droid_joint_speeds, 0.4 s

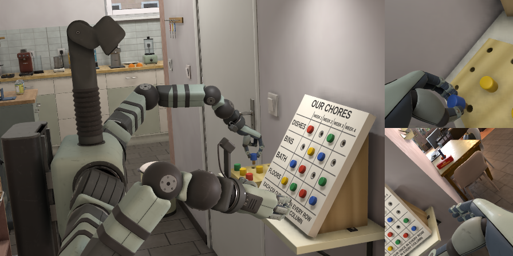R joints 150 106 75 123 67 -21 16, 413 -327 223, 33 93 -18, 82 -38 -43, 81, tips 13 -10 103, 18 89 104, 3 90 105, -11 90 102. L joints 136 57 37 78 48 -9 -60, 577 462 73, 0 0 -100, -99 -14 0, 17, tips 13 -25 104, 20 -54 105, 5 -55 105, -8 -34 52. Torso joints 653. Base. Camera 167 -1297 585, 11 97 -22, 99 -12 -6

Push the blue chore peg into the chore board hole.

[0.00, 0.00, 0.00, 0.00, 0.00, 0.00, 0.00, 0.00, 0.000, 0.000, 0.000, 0.000, 0.000, 0.000, 0.000, 0.000, 0.000, 0.000, 0.000, 0.000, 0.39, 0.05, 0.18, 0.63, 0.17, 0.37, 0.04, 0.98, 0.000, 0.000, 0.000, 0.000, 0.000, 0.000, 0.000, 0.000, 0.000, 0.000, 0.000, -0.004, -0.001, 0.000, 0.000, 0.000]
